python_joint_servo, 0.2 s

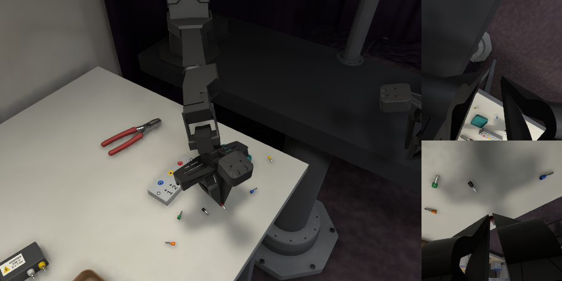R joints 41 54 42 11 66 -32, 523 -27 864, 13 34 -93, -93 36 0, 5. L joints 45 -10 125 9 62 -29, 247 245 939, -5 -13 -99, 94 32 -9, 27. Camera 846 181 1433, -57 -41 -71, -58 82 -1
right.servo_j([0.708, 0.945, 0.737, 0.192, 1.143, -0.551])
right.gripper.move(0.005)
left.servo_j([0.786, -0.173, 2.174, 0.149, 1.087, -0.514])
left.gripper.move(0.027)

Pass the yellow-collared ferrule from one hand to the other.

right.servo_j([0.775, 0.917, 0.798, 0.210, 1.118, -0.604])
right.gripper.move(0.000)
